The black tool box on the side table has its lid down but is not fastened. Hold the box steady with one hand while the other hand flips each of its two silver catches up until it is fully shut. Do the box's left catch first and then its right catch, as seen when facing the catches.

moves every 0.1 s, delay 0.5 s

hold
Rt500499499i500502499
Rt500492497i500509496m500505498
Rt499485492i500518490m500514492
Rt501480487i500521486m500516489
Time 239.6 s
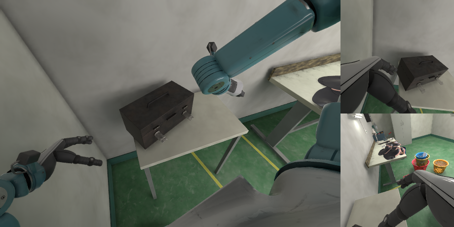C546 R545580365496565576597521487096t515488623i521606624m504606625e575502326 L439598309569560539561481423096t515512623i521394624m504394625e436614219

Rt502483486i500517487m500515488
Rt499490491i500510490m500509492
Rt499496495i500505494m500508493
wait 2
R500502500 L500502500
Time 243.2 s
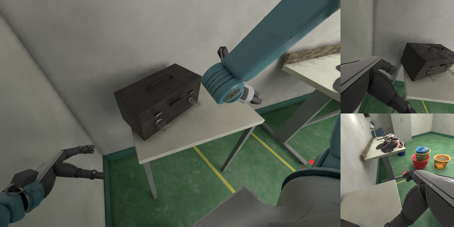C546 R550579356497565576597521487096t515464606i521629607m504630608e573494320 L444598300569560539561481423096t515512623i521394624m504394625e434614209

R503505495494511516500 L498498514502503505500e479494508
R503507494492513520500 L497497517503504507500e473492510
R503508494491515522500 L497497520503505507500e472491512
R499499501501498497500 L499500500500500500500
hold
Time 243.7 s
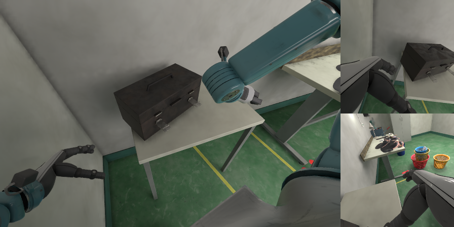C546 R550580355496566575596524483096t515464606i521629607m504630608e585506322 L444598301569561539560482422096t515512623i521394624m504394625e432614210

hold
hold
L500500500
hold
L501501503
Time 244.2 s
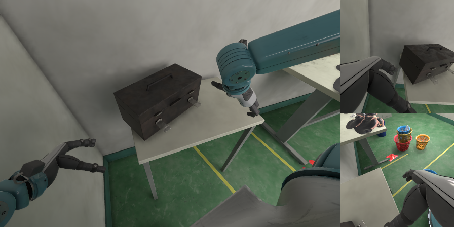C546 R551582354493570571588537472096t515464606i521629607m504630608e591508319 L443597305567564538559486420096t515512623i521394624m504394625e427613212

L503501510501500502500
L507501521502500504500e498497514
L513502532503500507500e496495522
L518503541504500510500e496493530
L523502547506501514500e497490535
L528501550508502518500e497486539
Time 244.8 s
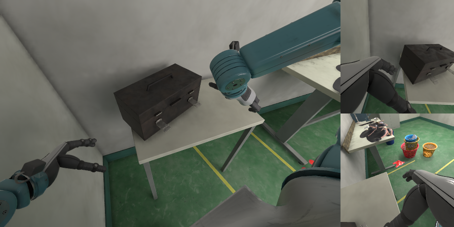C546 R551582354494570571589536473096t515464606i521629607m504630608e591508319 L443598306567564538559486420096t515512623i521394624m504394625e428612214

L532500551510503523500e497482541
L534499549512505526500e498479541
L533498544513506529500e498478538
L531497538514507530500e498477535
L527496532515508529500e499477530
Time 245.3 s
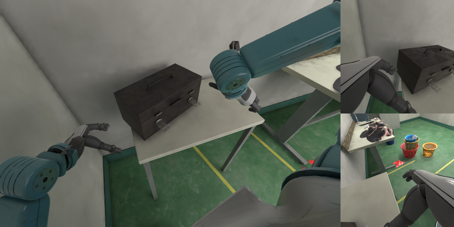C546 R551582354494570571589536473096t515464606i521629607m504630608e591508319 L452599326555572542559503419096t515512623i521394624m504394625e426608230

L522497526514508526500e499479524
L518498520511507522500e499483519
L512498514508505516500e500487514
L507499507505503509500e500493507
L502499502502502504500
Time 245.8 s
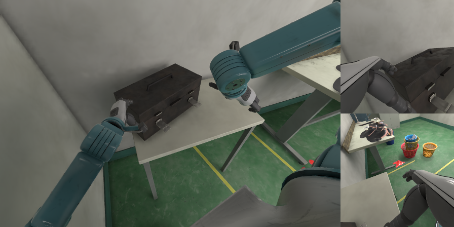C546 R551582354494570571589536473096t515464606i521629607m504630608e591508319 L467599350521581555538546419096t515512623i521394624m504394625e425596249

hold
hold
hold
R501502497498504506500 L501500500
R501505493495509511500 L501501500
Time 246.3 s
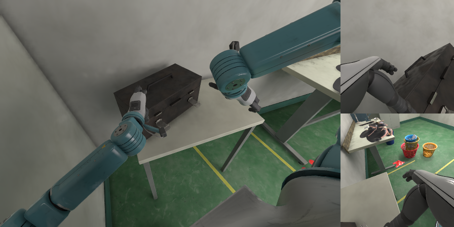C546 R551582354494570571589536472096t515464606i521629607m504630608e591508319 L473598358503575566513565426096t515512623i521394624m504394625e425590255

R502508490493513516500
R502510488492515520500e531530486 L500501500
R501511488490516522500e533539484 L500502500
R501511489490516521500e529543484
R499511490490516520500 L501501500
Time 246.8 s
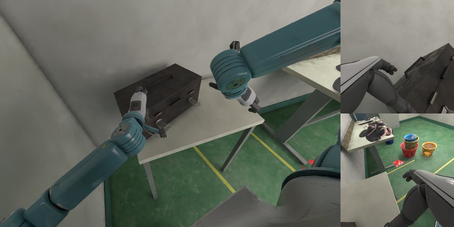C546 R551582353492571570586541468096t515464606i521629607m504630608e594510318 L473598358503575566512566425096t515512623i521394624m504394625e425590255

R499511490489516520500 L500501500
R498511490489517520500 L500502499
R497511491489517520500 L500502500
R496511492488516520500
R495512493487516520500 L500501500
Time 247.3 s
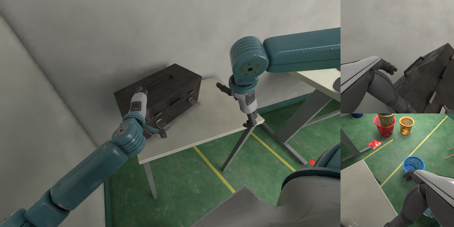C546 R551588347484578561554559440096t515464606i521629607m504630608e609530310 L473598358503575566512566426096t515512623i521394624m504394625e425590255

R495512494487517519500e500537480 L500502500
R493512494487517519500 L500502500499500500500
R492511495487516518500
R491512496486516518500 L501501500
R490512497486516519500
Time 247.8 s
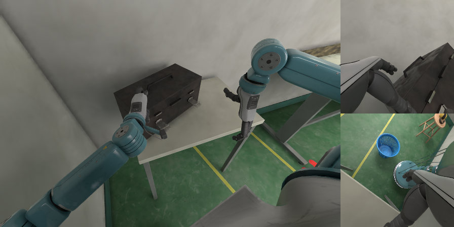C546 R549594341471581550510555417096t515464606i521629607m504630608e614559300 L473599358503575566512566425096t515512623i521394624m504394625e425591255

R489512497485516519500 L500502500
R487512498485515518500
R486512500485515518500 L500502500
R484512501484515518500 L500502500
R483512501484515518500
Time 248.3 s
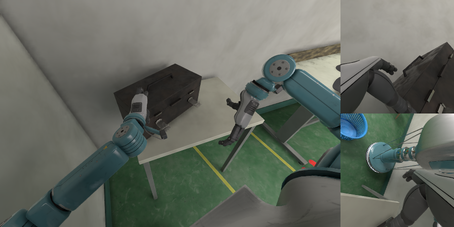C546 R544600338457581540468528409096t515464606i521629607m504630608e612576290 L473600358503575566512565425096t515512623i521394624m504394625e425591255

R482512503484514518500 L500501500
R481512504483514517500 L500502500
R479512505482514517500
R477512506483514518500 L500501500
R475512507483514518500 L500501501
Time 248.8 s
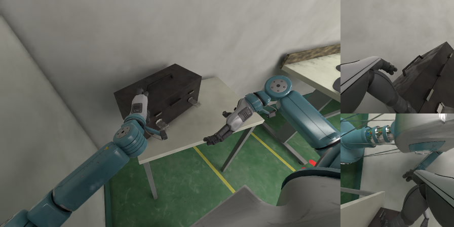C546 R536606338441574532441487421096t515464606i521629607m504630608e605589282 L473601358503575566512565425096t515512623i521394624m504394625e425591255

R474512508482513517500
R472512509482513517500e473519491 L500501500501500499500
R470512511482513517500 L499502500
R469512512482513518500
R467512513482512518500 L499501501
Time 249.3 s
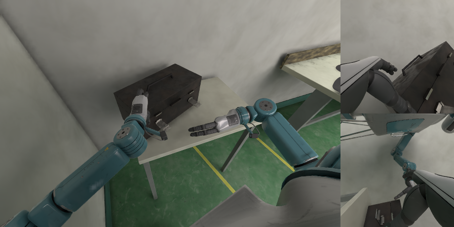C546 R525612340426562528434445448096t515464606i521629607m504630608e593601275 L473601358503575566512565425096t515512623i521394624m504394625e426591255

R468512513483511516500
R470510513485510514500e471508497 L500501500
R476507511488508511500e482504499
R483505508491506507500e487503500 L500501500
R491503504495503504500e492502499
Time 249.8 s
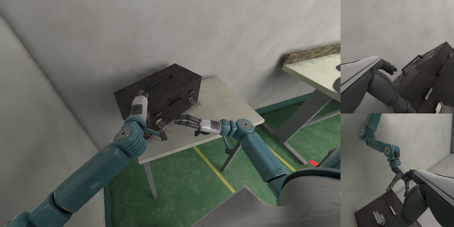C546 R508618345415545528450414487096t515464606i521629607m504630608e576611270 L473602358503575566513565425096t515512623i521394624m504394625e426592254

hold
hold
hold
R500500500
R499500501 L499501501
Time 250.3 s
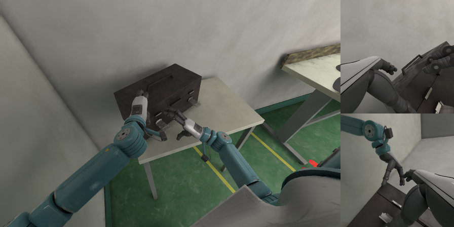C546 R495622351411534531469406514096t515464606i521629607m504630608e565614270 L473602359503575566513565425096t515512623i521394624m504394625e426592254

R494502506 L494508507
R489504512 L488516513
R484504517 L488522512
R482502519 L492523508
R484498516 L497521502
R488493513499501499500 L500517498
R492485511494504495500e512498504 L501511496e500503497
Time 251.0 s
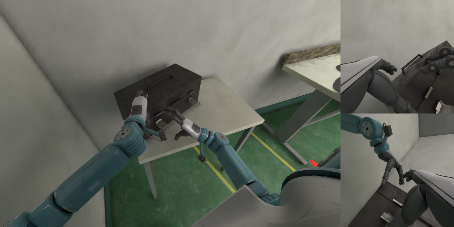C546 R493622353411534531469406514096t515464606i521629607m504630608e563614273 L471605361503575566513565425096t515512623i521394624m504394625e426592254

R493478512490507492500e525496503 L501510497m500504501
R492476514487508491500 Li500504502m501508502
R490477516487508492500t497501500 L501507498i500506502m501510502
R491482516489506493500t496501500e532481531 Li500507503m501512503
R492488513492505495500e532475536 Li500508503m501514503
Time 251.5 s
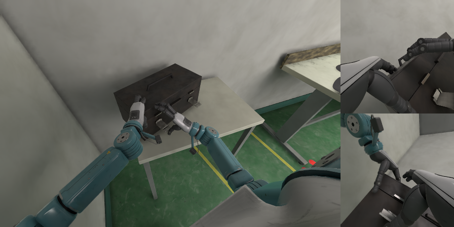C546 R486621361412536531468407517096t517463606i521629607m504630608e560613280 L468614363503574567513566426096t515512623i521392623m504388624e428594253

R491489510494504496500t497501501e531466544 Li500509504m501516503
R490489508494503497500 Li500510504m501517503
R492491507494502497500 Li500511504m501518503
R497495508494503496500t501500500 Lm501518503
R501498509494504495500 Li500511504m501519503
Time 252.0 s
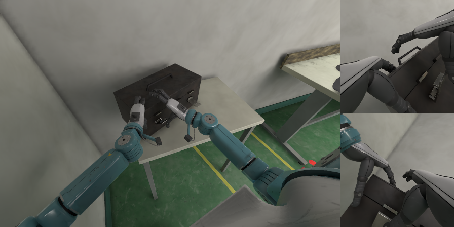C546 R483612368424556532458419541096t515463606i521629607m504630608e578604292 L469615363503574568513567427096t515512623i521389622m504386623e428594253

R498498509493504496500t502499500 Lm501519502
R495497510493504495500 Lm501520502
R492497513490505493500 Li500510503
R491497515488506492500t499500500e484460528 Li500510503m500520502
R493499512489506492500e483459525 Li500510503m500520502
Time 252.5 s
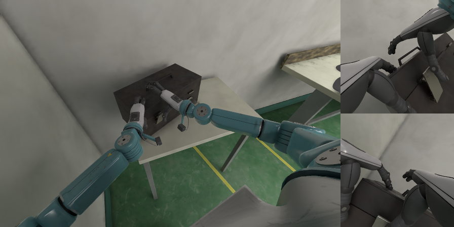C546 R479608372430564530456427552096t514464606i521629607m504630608e588579317 L469614363503573568513567427096t515512623i521392623m504389624e428594253

R495499508491505494500t500501500e482456522 Lm500521502
R495501507492504495500t498501500e477451521 Li500510503
R496502507492504495500t499501500e469445520 Lt500492502i500504502m500510502
R496503507492504495500t500501500e461441516 Lt500491501i500501500m500505501
R498503509492505495500e454444511 Lt500492501m500504501
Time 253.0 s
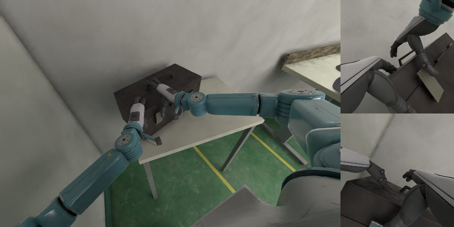C546 R477607378440576524454443568096t515463606i521629607m504630608e582562329 L468614363503573568513567427096t515512623i521394624m504391625e428594253

R500503511493505495500t501501501e460457505 Lt500495500i500502501m500505501
R500502509495503497500t501502502e478477501 Lt499500500
Re491492500 Lt500494501i500507503m500509502
hold
R497501502t497503503
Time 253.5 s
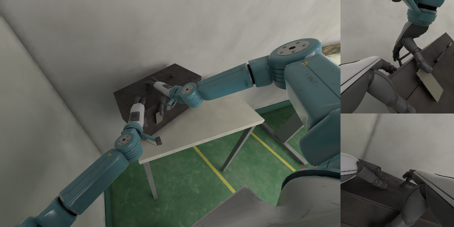C546 R476609381450585516455458579096t514463605i521629607m504630608e566534338 L469614363503573568513567427096t515505625i521392623m504389624e428595253

Rt498501501
Rt498503503i500497503m500499501 Li500509503
Rt499508509i500490510m500493507
Rt493519515i500484514m500487512
Rt496521515i500479514m500485513
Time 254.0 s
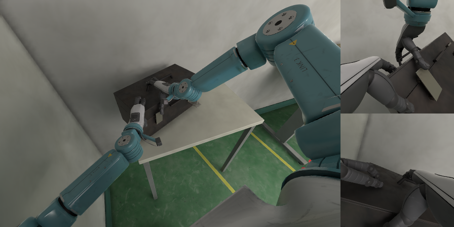C546 R478610383454588513457465583096t517462605i521629607m504630608e560528338 L469615363503573568513567427096t515500625i521390623m504387624e428595253

Rt496522513m500482511 Lt499498500
Rt499522512i500480511 Lm501511502
Rt499526514i499478512m500480508
Rt500531514i499475512m500478508
Rt499520511i499486508m500488505
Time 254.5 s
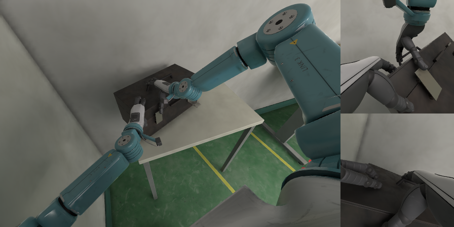C546 R478609383453587514457464583096t517466611i522628612m504625616e560528338 L468615363503574568513567427096t515500625i521390623m504386624e428595253

Rt499518510i499489506m500491503
Rt498510506i499496501m500497499
Rt501503501i499502497m500504495
Rt498499497i499499498m500505493
Rt499497495i499501496m500508491 Li500510504
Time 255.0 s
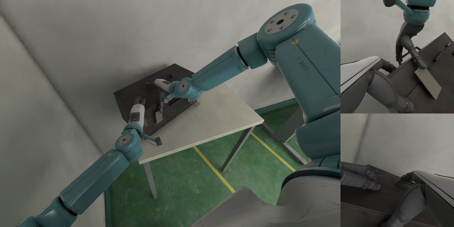C546 R478608384453587515457462582096t518465611i522625614m504622620e561528338 L468615363503574568513567427096t515499625i521390622m504386623e428594253

Rt496497496i499497499m500503494
Rt498498497i499501496
Rt498499498i500501498
R499501498501500500500 Li500508503m500508502
R503495499505500502500 Lt500499500i500502501m500503501
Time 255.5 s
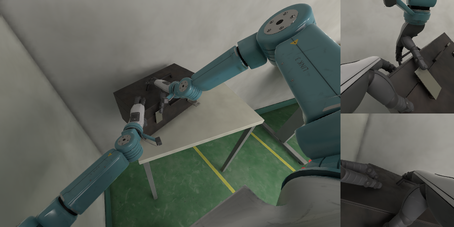C546 R478609383454588513456464583096t517465609i522629610m504629612e560528338 L468615363503574567513567427096t516499625i521390622m504386623e428594253

R510490500509499505500e526511497 Lt500501500i499500500m500500501
R523490501511497508500e548527492 Lt499502500i500501500m500501500
R535494503512496511500t501501501e562541484 Lt499503500i500502501
R544499506513496512500e562547476 Lt500503500
R549504508514497511500e552543472 Lt500503500i500504502
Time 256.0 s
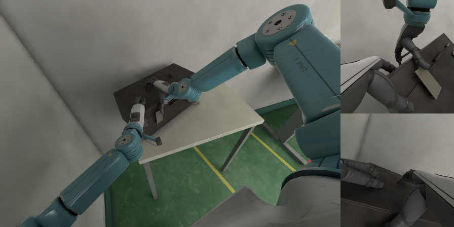C546 R478609383453587515457462582096t515463605i521630607m504630608e561529338 L469615363503574567513567427096t516499625i522389622m504385623e428594252

R553509511514498510500e536530476 Li500505502m500506502
R553515512513498510500 Li500506502m500506502
R549519512513498509500 Li500507503m500507502
R546522513514499507500 Lm500508503
R541524516516501505500 Lt500499500i499508503m500508503
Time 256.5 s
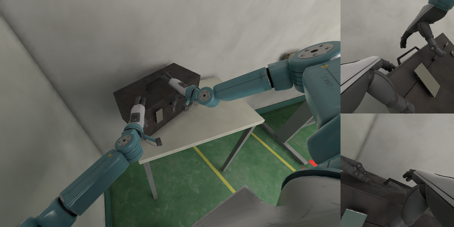C546 R495606386438572530461438568096t516464606i521630607m504630608e588547329 L469615362503574567513566426096t516503625i522386621m504382622e428594252

R535525518517503503500 Li499508503m500509503
R524523519517504502500
R514519519517505500500 Lt500501500i500508503m500509502
R502511516515505499500 Lt500501500
R494502513511504499500 Li500509503m500509502
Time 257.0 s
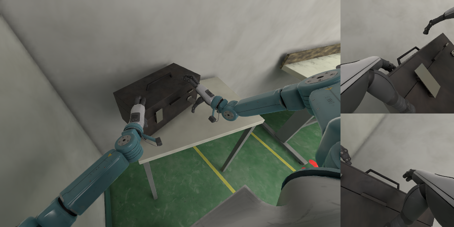C546 R521615394428552546471418548096t516464606i521630607m504630608e592558325 L469615362503574567513566426096t516504625i522387621m504383623e428594252

R491490511503500494500e496489507 Lm500510502
R489479509494497488500
R486471510490495485500 Li499509503m500510503
R482473511489494484500t499501501
R479478513489494484500 Li499510503
